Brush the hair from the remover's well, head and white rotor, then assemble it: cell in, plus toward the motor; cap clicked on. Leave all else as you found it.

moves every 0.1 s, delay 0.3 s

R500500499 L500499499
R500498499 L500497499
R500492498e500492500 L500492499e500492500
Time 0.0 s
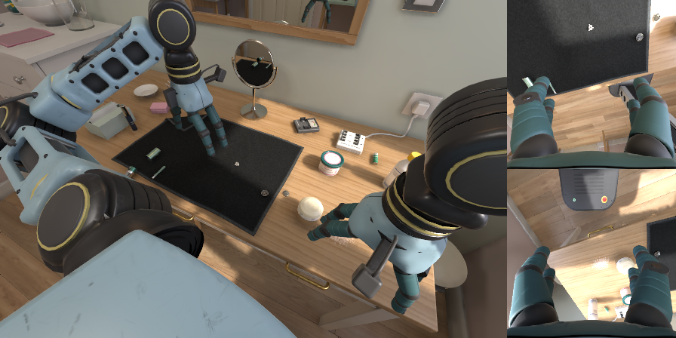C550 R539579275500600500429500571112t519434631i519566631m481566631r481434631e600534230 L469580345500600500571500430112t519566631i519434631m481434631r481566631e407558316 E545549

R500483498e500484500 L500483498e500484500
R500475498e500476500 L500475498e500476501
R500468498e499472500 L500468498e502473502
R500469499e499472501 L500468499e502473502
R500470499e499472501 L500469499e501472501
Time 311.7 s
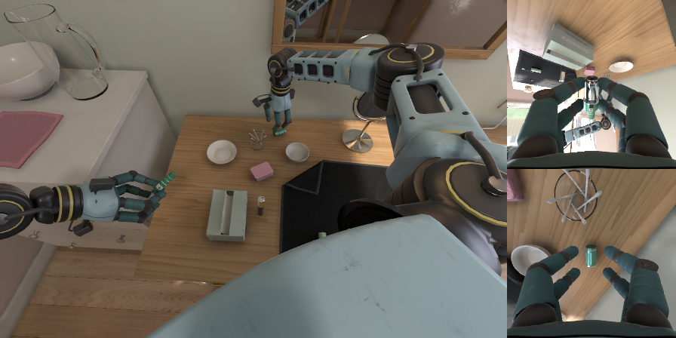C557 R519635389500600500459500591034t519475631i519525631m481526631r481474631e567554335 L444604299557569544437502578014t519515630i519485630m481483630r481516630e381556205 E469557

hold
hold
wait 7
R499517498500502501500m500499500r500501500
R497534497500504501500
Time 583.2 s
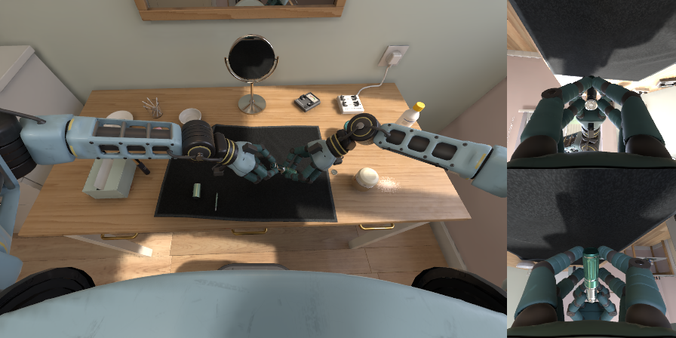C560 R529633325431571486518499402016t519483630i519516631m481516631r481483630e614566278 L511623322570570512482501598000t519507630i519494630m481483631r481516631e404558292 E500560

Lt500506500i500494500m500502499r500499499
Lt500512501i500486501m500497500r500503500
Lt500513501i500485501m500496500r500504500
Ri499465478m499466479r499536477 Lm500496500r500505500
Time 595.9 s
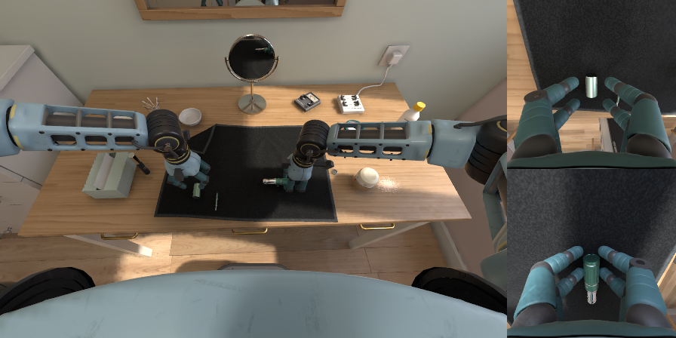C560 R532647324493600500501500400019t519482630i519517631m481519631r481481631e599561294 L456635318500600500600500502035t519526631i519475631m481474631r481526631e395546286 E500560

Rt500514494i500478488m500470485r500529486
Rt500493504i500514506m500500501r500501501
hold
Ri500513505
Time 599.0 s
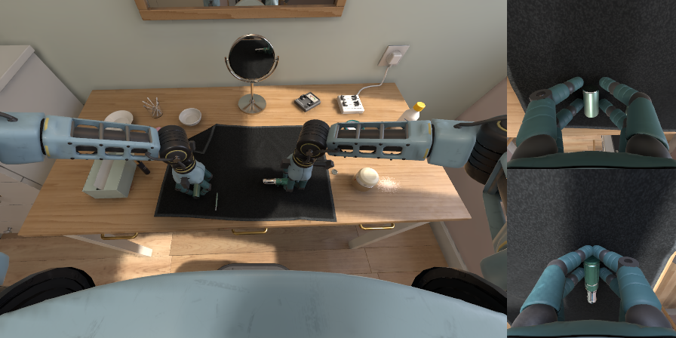C560 R532647324493600500501500400000t519496632i519507633m481518631r481483631e599561294 L456647318500600499600500501021t519518631i519481631m481481631r481519631e398552289 E500560

hold
Lt500496498i500507497m500518493r500482493
Lt500501501i500499501m500513495r500486495
Lt500508503i500489504m500503499r500497499
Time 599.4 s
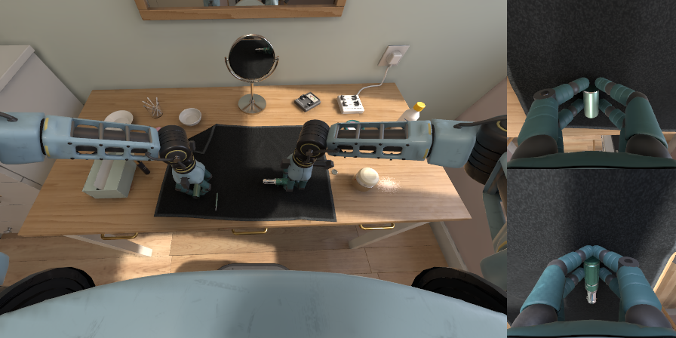C560 R532647324493600500501500400000t519497632i519507633m481517631r481484631e599561294 L456647318500600499600500501001t519510628i519492627m481483630r481517631e398552289 E500560

hold
Lt500502500i500497501m500509497r500491497
Lt500493497i500510496m500518493r500482493
Lt500489496i500516493m500522491r500478490
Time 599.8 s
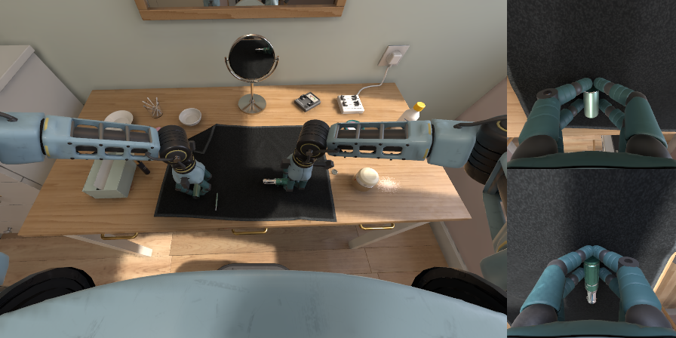C560 R532647324493600500501500400000t519497632i519507633m481517631r481484631e599561294 L456647318500600499600500501005t519513629i519491628m481482631r481517631e398552289 E500560

Li500512494
Lt500496499i500506497m500520492r500479491
Lt500503501i500496501m500511496r500489496
Lt500508503i500489504m500503499r500497499
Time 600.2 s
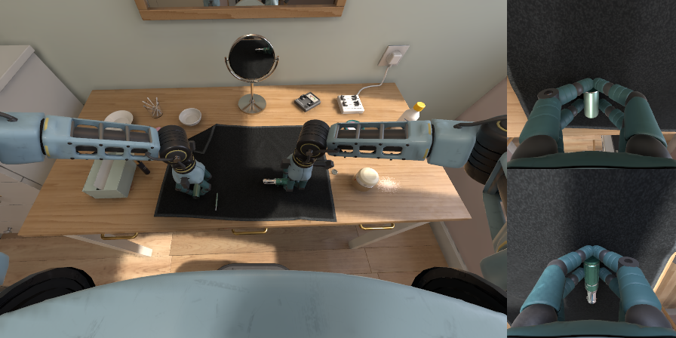C560 R532647324493600500501500400000t519497632i519507633m481517631r481484631e599561294 L456647318500600499600500501000t519508627i519496626m481483630r481517631e398552289 E500560

hold
Lt500501500i500498501m500509497r500491497
Lt500493497i500510496m500518493r500482493
Lt500489495i500516492m500522490r500478490
Li500512494
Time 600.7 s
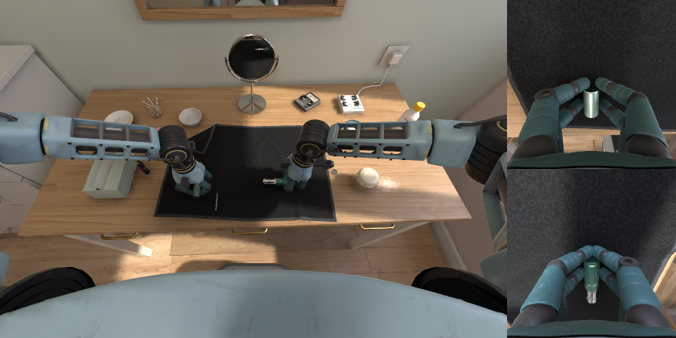C560 R532647324493600500501500400000t519497632i519507633m481517631r481484631e599561294 L456647318500600499600500501010t519514630i519488629m481482631r481518631e398552289 E500560

Lt500497498i500506497m500520491r500479491
Lt500503502i500496502m500510497r500489496
Lt500508503i500489504m500503499r500497499
hold
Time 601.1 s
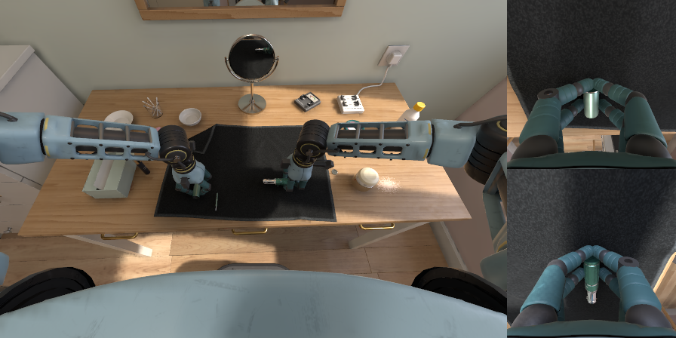C560 R532647324493600500501500400000t519497632i519507633m481517631r481484631e599561294 L456647318500600499600500501000t519508627i519496626m481483630r481517631e398552289 E500560

Lt500501500i500498501m500509497r500491497
Lt500493497i500510496m500518493r500482493
Lt500489496i500516493m500522491r500478491
Lt500492497i500512494
Lt500496499i500506497m500520491r500480491
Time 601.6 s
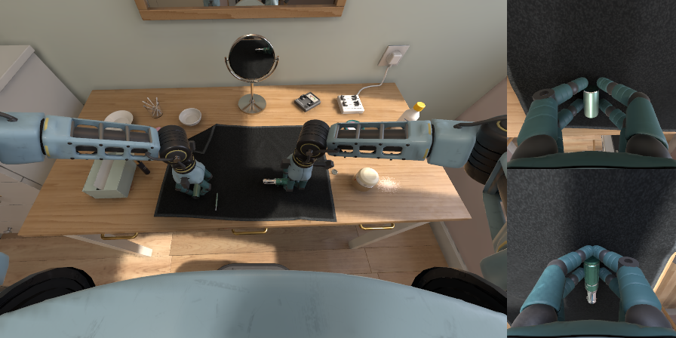C560 R532647324493600500501500400000t519497632i519507633m481517631r481484631e599561294 L456647318500600499600500501011t519515629i519487629m481482631r481517631e398552289 E500560

Lt500503501i500496501m500511496r500489496
Lt500508503i500489504m500503499r500497499
hold
Lt500501501i500498501m500509497r500491497
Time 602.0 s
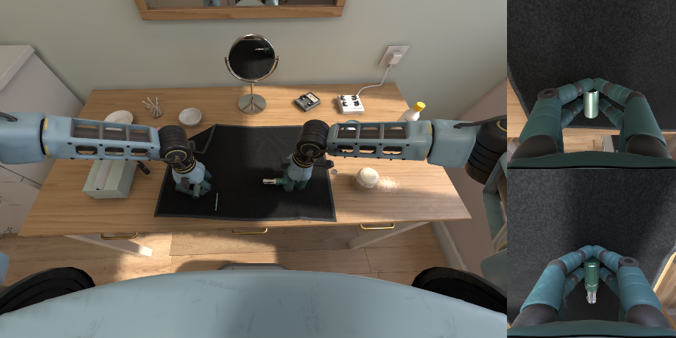C560 R532647324493600500501500400000t519497632i519507633m481517631r481484631e599561294 L456647318500600499600500501000t519508627i519496626m481483630r481516631e398552289 E500560

Lt500493497i500510496m500518493r500482493
Lt500489495i500516493m500522490r500478490
hold
Lt500497498i500506497m500520491r500480491
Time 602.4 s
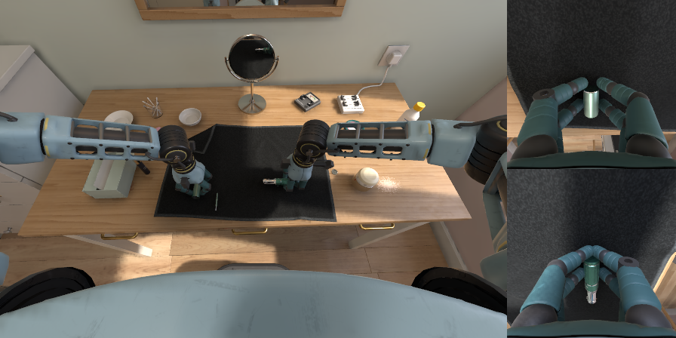C560 R532647324493600500501500400000t519497632i519507633m481517631r481484631e599561294 L456647318500600499600500501009t519514630i519488629m481482631r481517631e398552289 E500560

Lt500503502i500496502m500511497r500489496
Lt500508503i500489504m500503499r500497499
Li500489504
Lt500501500i500498501m500509497r500491497
Lt500493497i500510495m500518493r500483493
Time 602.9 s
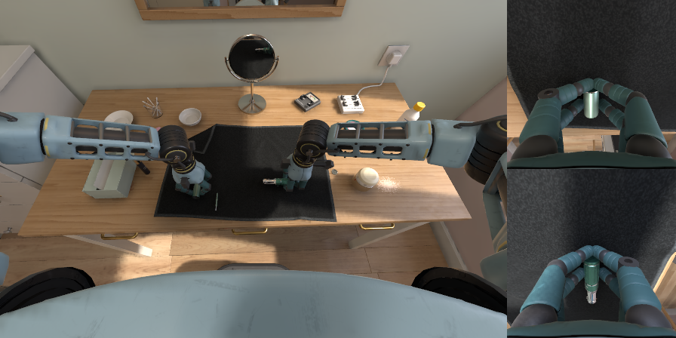C560 R532647324493600500501500400000t519497632i519507633m481517631r481484631e599561294 L456647318500600499600500501000t519509627i519496626m481483630r481517631e398552289 E500560

Lt500489495i500516492m500522490r500478490
Lt500492497i500512494
Lt500496499i500506497m500520491r500480491
Lt500503502i500496502m500511497r500489496
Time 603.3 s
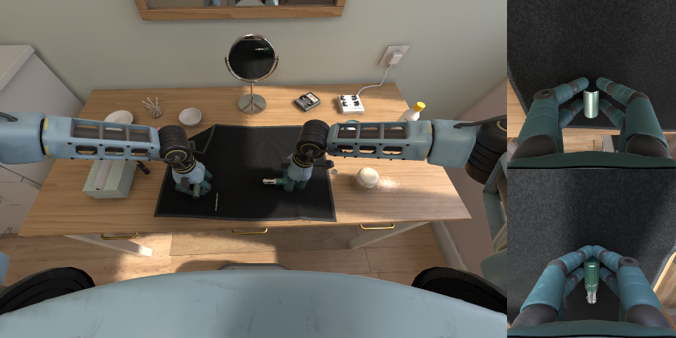C560 R532647324493600500501500400000t519497632i519507633m481517631r481484631e599561294 L456647318500600499600500501005t519512628i519490628m481482631r481517631e398552289 E500560

Lt500508503i500489504m500503499r500497499
hold
Lt500501500i500498501m500509497r500491497
Lt500493497i500510496m500518493r500482493
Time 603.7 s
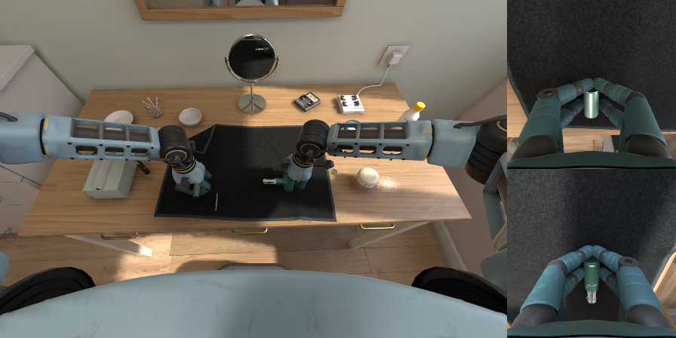C560 R532647324493600500501500400000t519497632i519507633m481517631r481484631e599561294 L456647318500600499600500501000t519510628i519494626m481482631r481517630e398552289 E500560

Lt500489495i500516493m500522490r500478490
Lt500492497
Lt500497499i500506497m500520491r500480491
Lt500503502i500496502m500511497r500489497
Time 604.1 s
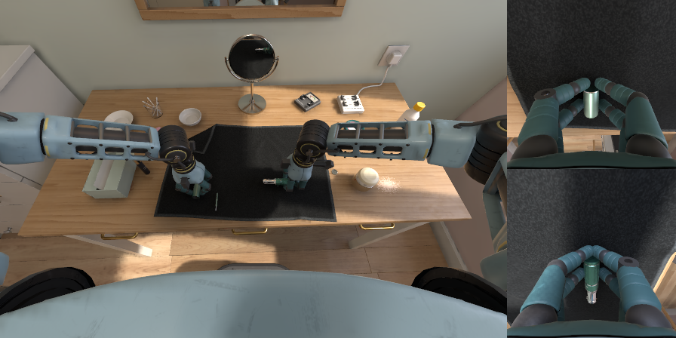C560 R532647324493600500501500400000t519497632i519507633m481517631r481484631e599561294 L456647318500600499600500501001t519510628i519493627m481483631r481517630e398552289 E500560

Lt500508503i500488504m500503499r500497499
Li500489504
Lt500501500i500498501m500509497r500491497
Lt500492497i500511496m500518493r500482493
Lt500489495i500516492m500522490r500478490
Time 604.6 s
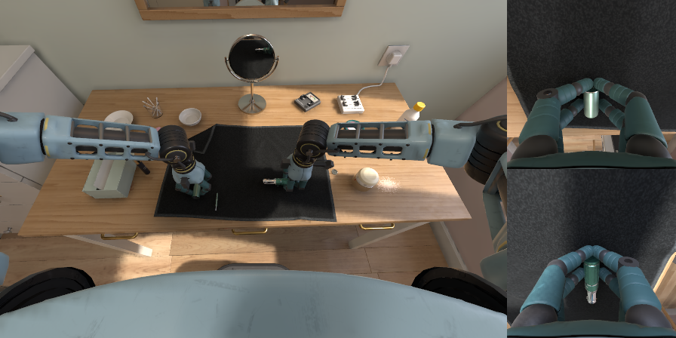C560 R532647324493600500501500400000t519497632i519507633m481517631r481484631e599561294 L456647318500600499600500501007t519513629i519490628m481482631r481517631e398552289 E500560

Lt500492497i500513494
Lt500497499i500506497m500520491r500480491
Lt500503502i500496502m500511497r500489496
Lt500508503i500489504m500503499r500497499
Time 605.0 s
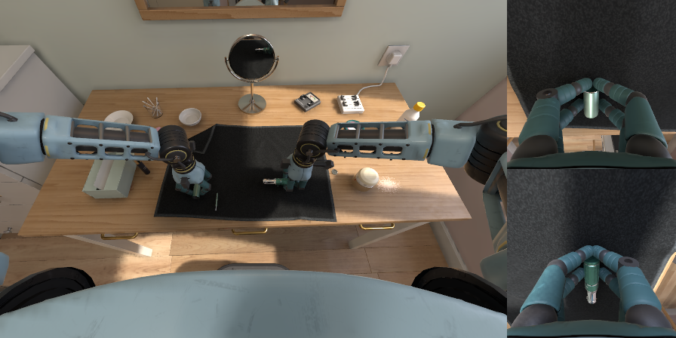C560 R532647324493600500501500400000t519497632i519507633m481517631r481484631e599561294 L456647318500600499600500501000t519508627i519495626m481483630r481516631e398552289 E500560

hold
Lt500501500i500498501m500509497r500491497
Lt500493497i500510496m500518493r500482493
Lt500489495i500516492m500522490r500478490
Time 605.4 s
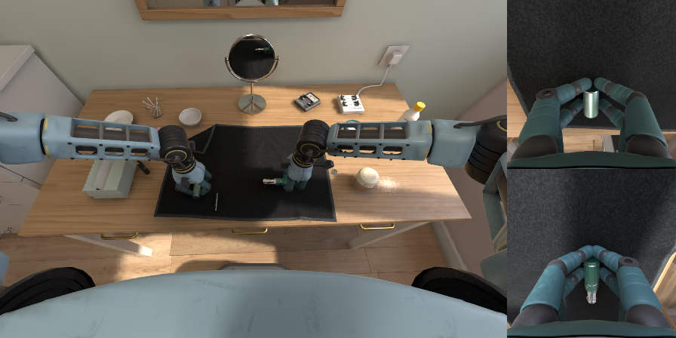C560 R532647324493600500501500400000t519497632i519507633m481517631r481484631e599561294 L456647318500600499600500501007t519513629i519490628m481482631r481517631e398552289 E500560

Lt500492497i500512494
Lt500497499i500505498m500520492r500481492
Lt500504502i500495503m500510497r500490497
Lt500508503i500489504m500503499r500497499
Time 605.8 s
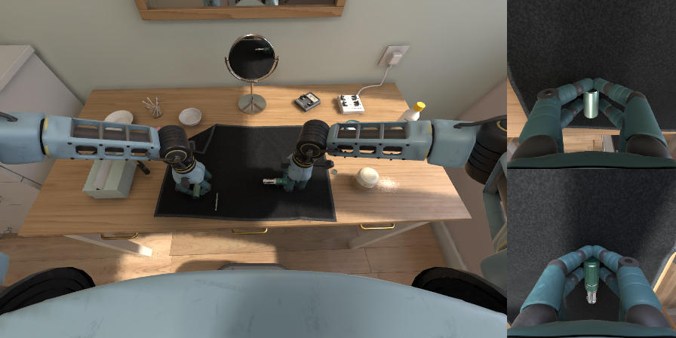C560 R532647324493600500501500400000t519497632i519507633m481517631r481484631e599561294 L456647318500600499600500501000t519508627i519496625m481483630r481516630e398552289 E500560

Lt500506503i500491504m500504499r500496499
Lt500498499i500502499m500513495r500487495
Lt500490496i500514494m500522491r500479491
Lt500490495i500515492r500478490
Lt500494497i500510495m500521491
